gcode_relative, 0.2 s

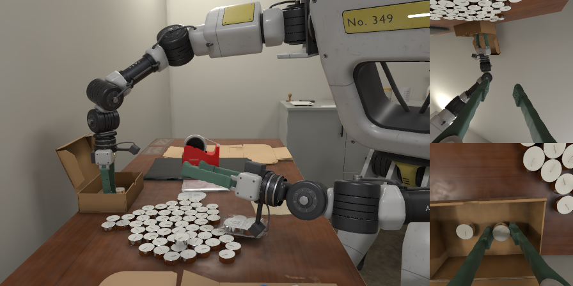R 557 -645 27, 0 0 -100, 59 80 0, 36. L 534 -218 210, 33 -94 9, 91 34 23, 54. Camera 972 341 439, -64 -73 -23, -75 66 -1

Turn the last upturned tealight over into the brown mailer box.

T1 G91 G1 X0.1 Y-0.3 Z-3.5 A0.0 B0.0 C0.0 S50.6
